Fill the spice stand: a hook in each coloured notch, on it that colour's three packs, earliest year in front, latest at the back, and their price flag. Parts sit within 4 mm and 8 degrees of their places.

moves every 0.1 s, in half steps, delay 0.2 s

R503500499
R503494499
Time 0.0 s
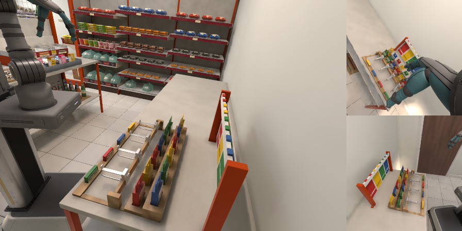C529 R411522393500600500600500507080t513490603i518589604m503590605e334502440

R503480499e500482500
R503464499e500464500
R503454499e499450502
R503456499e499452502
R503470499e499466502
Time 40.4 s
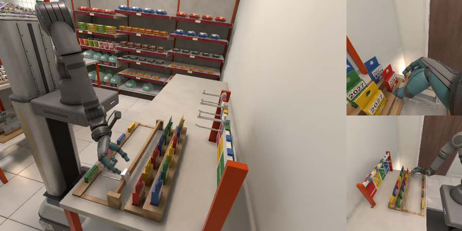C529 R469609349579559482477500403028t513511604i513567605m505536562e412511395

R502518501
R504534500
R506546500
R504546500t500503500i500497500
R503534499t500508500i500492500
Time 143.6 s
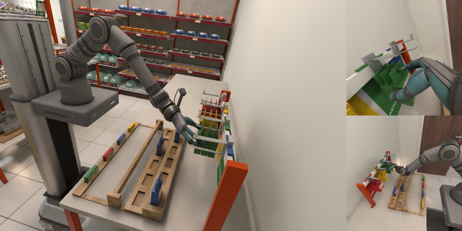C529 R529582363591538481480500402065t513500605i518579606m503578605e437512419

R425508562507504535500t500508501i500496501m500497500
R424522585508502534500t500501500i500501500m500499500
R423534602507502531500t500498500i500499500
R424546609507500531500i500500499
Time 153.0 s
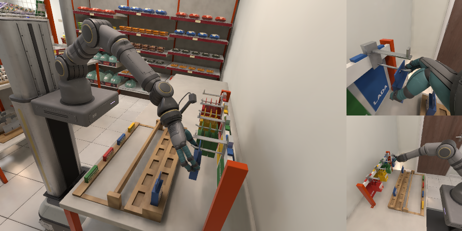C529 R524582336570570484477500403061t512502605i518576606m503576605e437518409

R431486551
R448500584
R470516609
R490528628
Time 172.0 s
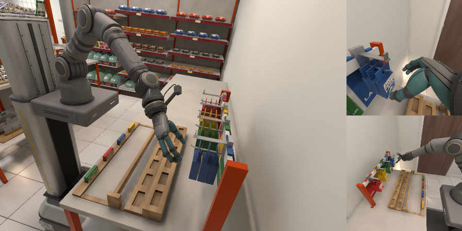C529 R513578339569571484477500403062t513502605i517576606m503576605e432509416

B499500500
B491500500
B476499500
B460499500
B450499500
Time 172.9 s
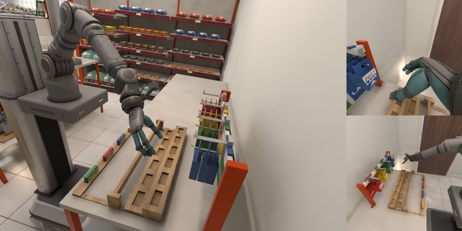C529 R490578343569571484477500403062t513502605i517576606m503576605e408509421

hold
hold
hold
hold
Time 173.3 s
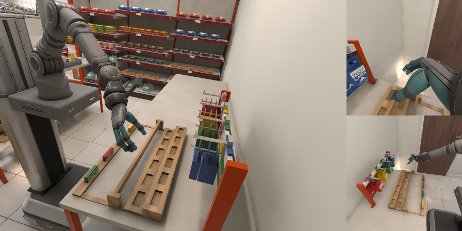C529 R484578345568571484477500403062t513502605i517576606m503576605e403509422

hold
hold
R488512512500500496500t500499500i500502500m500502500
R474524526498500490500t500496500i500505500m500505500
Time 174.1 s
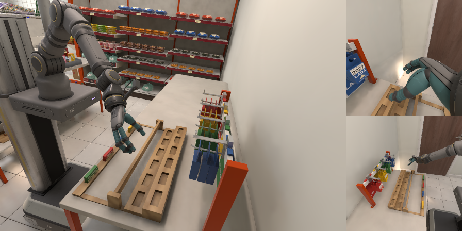C529 R480582348571568482477500403070t513499605i518581606m503581605e402507426

R432570586494498472500
R427574593495498470500
R424576594495496470500
R423578592497498471500
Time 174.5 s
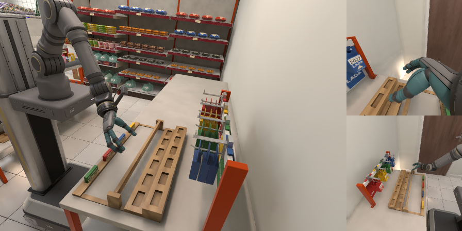C529 R470592360579558480476499403070t513498605i518581606m503581605e399506423

R421582586496498472500
R418588577497498477500
R417592563497500481500
R421592550497500486500
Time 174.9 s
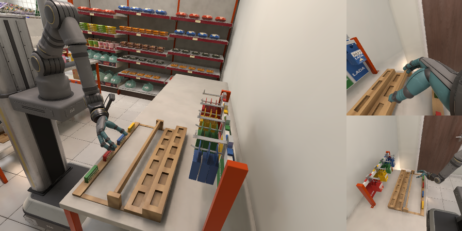C529 R458604374587545479477500403070t513498605i518581606m503581605e405512420

R429584535
R443570522
R460550512
hold
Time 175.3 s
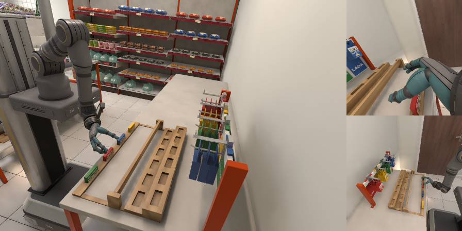C529 R447618382590538479477500403070t513498605i518581606m503581605e414526414

hold
hold
R498502499
hold
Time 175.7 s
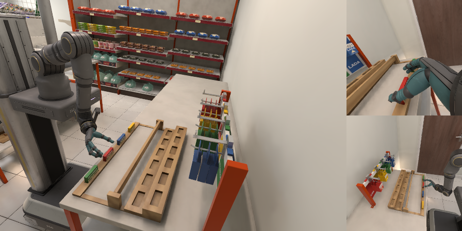C529 R443622383590538479477500403070t513498605i518581606m503581605e416530413

hold
R503516499
R504530500
R507540499
R507538499t500503500i500499500m500497500
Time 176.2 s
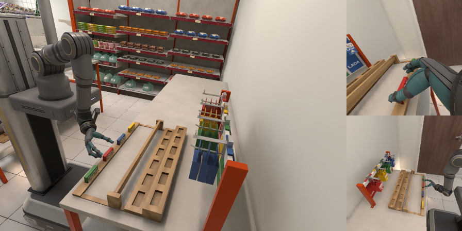C529 R443624383590538478477500403070t513498605i518581606m503581605e416532413

R505528498t500508500i500493500m500492500
R503516499t500505500i500495500m500497500
Rt500505500i500498500m500499500
Rt500501500m500498500
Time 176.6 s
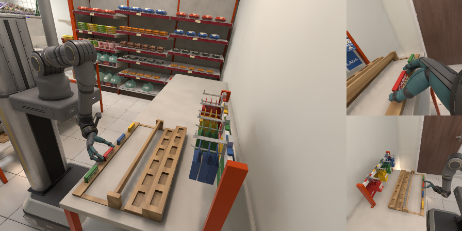C529 R444629383590538478477500403062t513502605i517577606m503576605e418538412

Rt500504500i500497500m500495500
hold
Rt499500500m500501500
Rt499502500i500501500m500499500
Rt500508500i500498500m500497500
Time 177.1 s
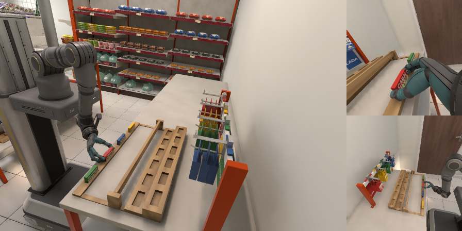C529 R444630383590538478477500403058t513504605i517575606m503575605e418538412

Rt500514499i500494500m500495499
Rt501515499i500492500m500495499
Ri500491500m500493499
Rt501514499
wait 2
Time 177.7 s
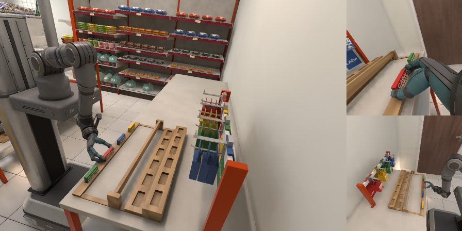C529 R444630383590538478477500403055t513507604i518574606m503575605e418538412

R500478500
R502454501
R516420504
R530398510
R557392526
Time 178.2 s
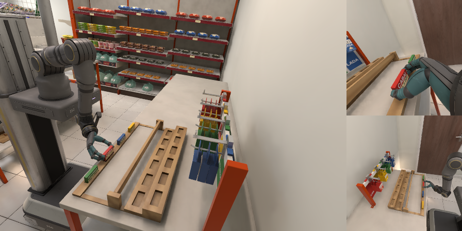C529 R444624383590538478477500403055t513507604i518574606m503575605e416532413

R578394537
R597402549
R606408553
R610410554
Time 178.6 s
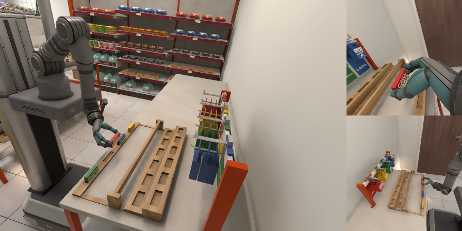C529 R455608388590538478477500403055t513507604i518574606m503575605e409516421

R611410555
R610410554501498498500
R611410557
R610410554
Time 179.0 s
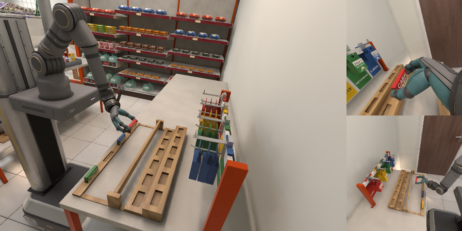C529 R472594395590538478477500403055t513507604i518574606m503574605e404508429

R610410554
R610412554
R610412554
R610412554
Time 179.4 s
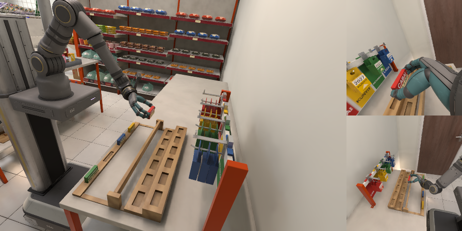C529 R489581404590537479477500403055t513507604i518574606m503574605e403505434

R610412554
R610412554
R610412554
R611416550
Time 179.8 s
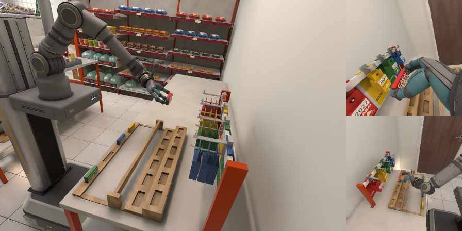C529 R506567412590537479477500403055t513507604i518574606m503574605e406507436

R612422542
R610438528
R608456512
R597476497
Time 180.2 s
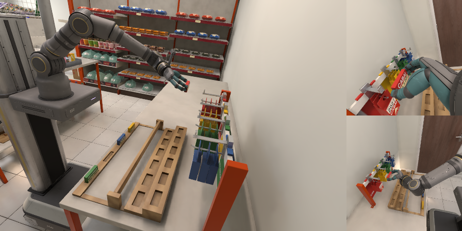C529 R524555419590538479477500403055t513507604i518574606m503574605e414515439

R581490488
R553502487
R527508492
R509508495
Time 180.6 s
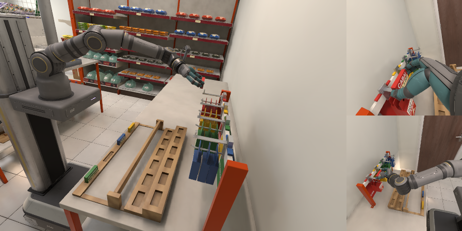C529 R538553418590538479477500403055t513507604i518574606m503574605e423529441

hold
hold
hold
hold
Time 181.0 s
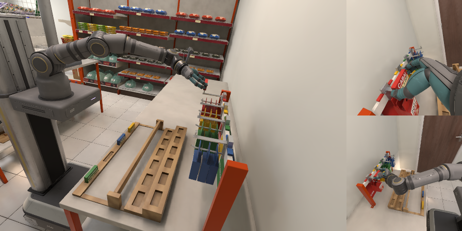C529 R539554418590537479477500403055t513507604i518574606m503574605e424531442

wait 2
R501506498
R501512498
R501516498
R501518498
R498514499499500497500
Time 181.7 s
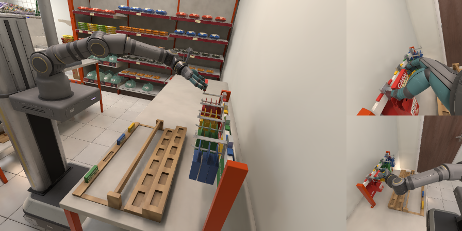C529 R539555417590537479477500403055t513507604i518574606m503574605e425532442

hold
R498502499
R499500497500500500500
hold
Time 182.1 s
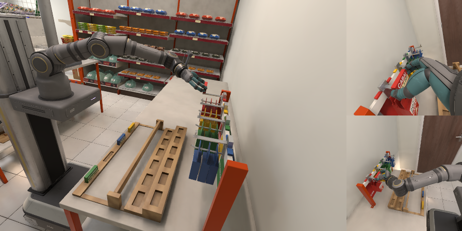C529 R539557417591536479477500403055t513507604i518574606m503574605e425532442

hold
R501508498
R501516498t500511500i500493500m501495500
R500518500t500504500i500498500m500498500
Rt500499500i500501500m500501500
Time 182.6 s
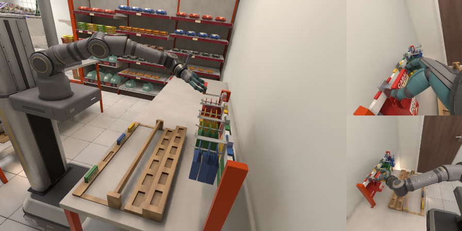C529 R539558417591536479477500403055t513506605i518574606m503575605e425533442

Rt500499500i500502500m500502500
Rt500499500i500502500m500502500
Rt500498500i500503500m500503500
Rt500493500i500505500m500505500
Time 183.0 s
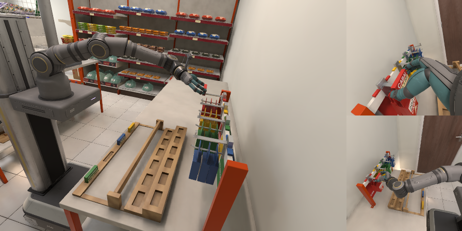C529 R539559418591536479477500403059t513504605i518576606m503576605e425533442

Rm500504500
Ri500502500
hold
hold
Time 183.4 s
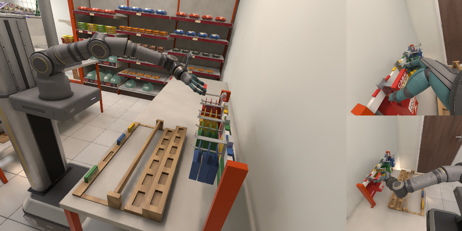C529 R539560418591536479477500403071t513498604i518581606m503581605e425533442

R480496502
R456494508
R423500514
R402516518
R388540519
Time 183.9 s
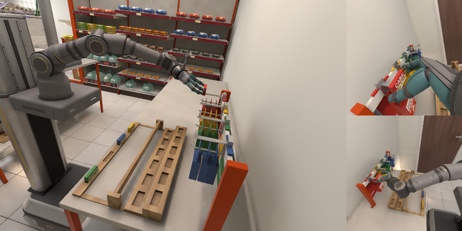C529 R534559419591536479478500403071t513497604i518581606m503581605e422526441

R383564521
R383580521
R383588521501502503500e472468499
R385592522
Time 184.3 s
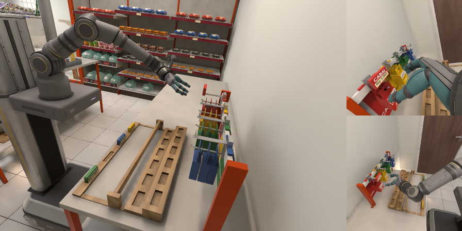C529 R517567423591536479478500403071t513497604i518581606m503581605e414514440

R385592522
R387592522
R387592522
R386594524
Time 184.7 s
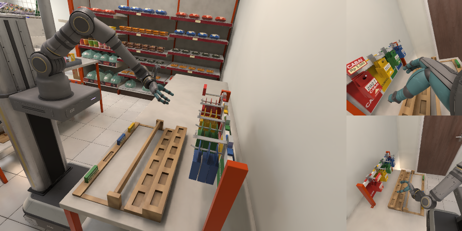C529 R500581427591537479477500403071t513497604i518581606m503581605e411511441

R387594522
R387592522
R389592521
R391596522
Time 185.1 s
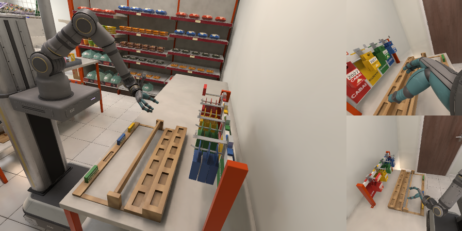C529 R482595431591537479477500403071t513497604i518581606m503581605e413513443

R396598522
R404600518
R413596516
R430580512
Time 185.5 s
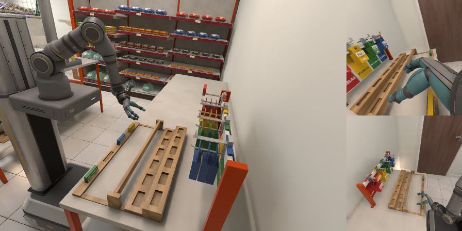C529 R466610435590537479477500403071t513497604i518581606m503581605e419522447

R449562509
R468538504
R484520502
hold
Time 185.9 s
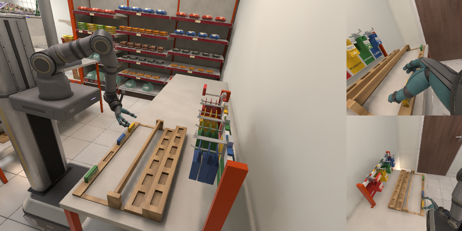C529 R456621437590537479477500403071t513497604i518581606m503581605e424532451

hold
hold
R503514499
R505530498
R506540496
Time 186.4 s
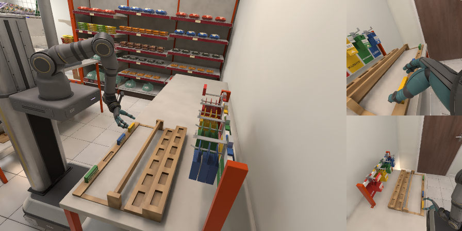C529 R456623437590537479477500403071t513497604i518581606m503581605e425533452

R506538496t499503500i500498500m500497500
R503528497t499509500i500493500m500492500
Rt500502500i500499500m500499500
R501508498t500506500i500497500m500498500
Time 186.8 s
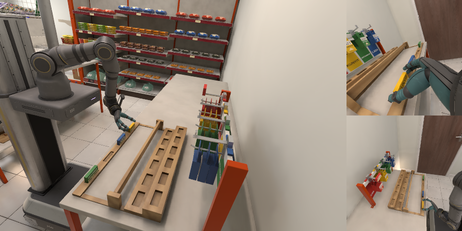C529 R457628437590537478477500403068t513499605i518580606m503579605e426539452

Rt500503500i500497500m500496500
Rt500504500
Rt500501500i500496500m500495500
Rt500502500i500499500m500499500
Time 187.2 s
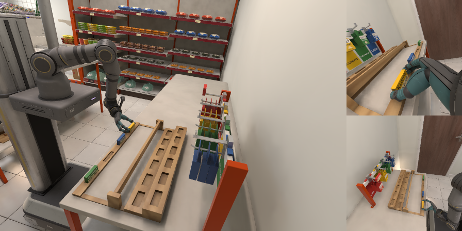C529 R457630437590537479477500403058t513504605i518575606m503575605e427540453

Rt500509500i500497500m500499500
Rt500515499i500494500m500497499
Rt500515499i500493500m500496499
Rt501515499i500491500m500494499
Rm500493500
hold
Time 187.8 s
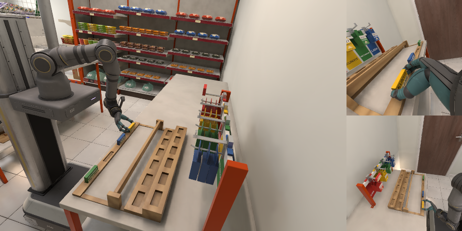C529 R457630437590537479477500403055t513506604i518574605m503575605e427540453

hold
R500478500
R503452499
R512418492e474420474
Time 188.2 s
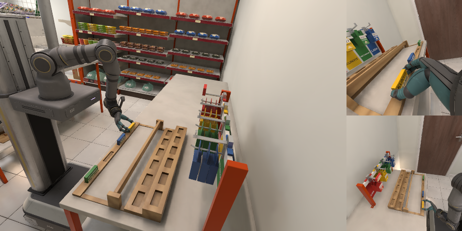C529 R457629437590537479477500403055t513506604i518574606m503574605e426539453

R527396481
R549386466
R569388453
R584392444
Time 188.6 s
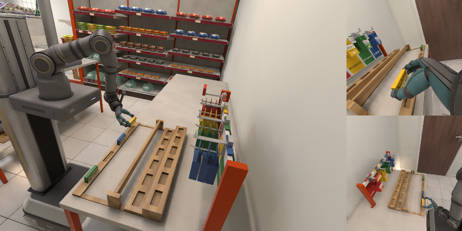C529 R460615435590537479477500403055t513506604i518574606m503574605e421526448

R593396439
R594398435
R597400434
R597400434
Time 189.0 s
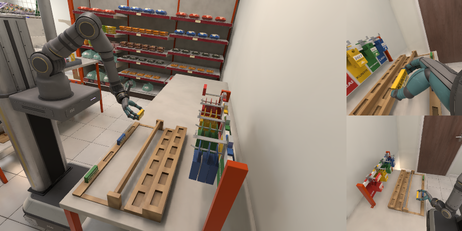C529 R473599426590537478477500403055t513506604i518574606m503574605e412513442

R597400434
R597400434
R597400434
R597400434
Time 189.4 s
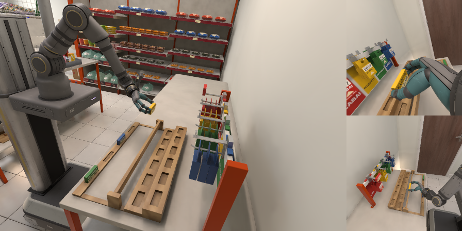C529 R488584415590537478477500403055t513506604i518574606m503574605e406507438

R597400434
R596400436
R596400436
R598404437
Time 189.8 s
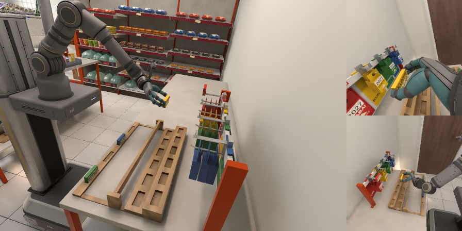C529 R503569405590537478477500403055t513506604i518574606m503574605e404506436

R599412439
R602432447
R602454458
R594476467
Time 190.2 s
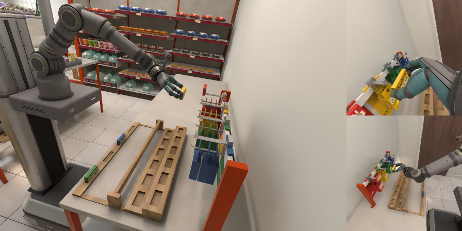C529 R518555396590538478477500403055t513506604i518574606m503574605e409511433

R579492476
R554504485
R529512493
hold
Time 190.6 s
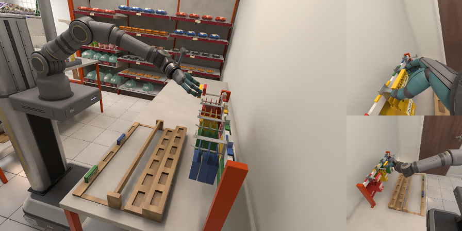C529 R531552391590538479477500403055t513506604i518574606m503574605e417521431

hold
hold
hold
hold
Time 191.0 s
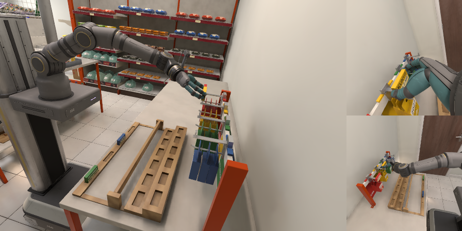C529 R533554391590537479477500403055t513506604i518574606m503574605e419524431

R498508499
R498514499
R498518499t499514499m501493499
R498518499
R498514499
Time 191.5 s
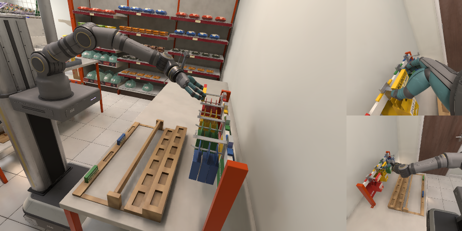C529 R533555391590537479477500403055t513506604i518574606m503574605e419524431

hold
R500502500
hold
hold
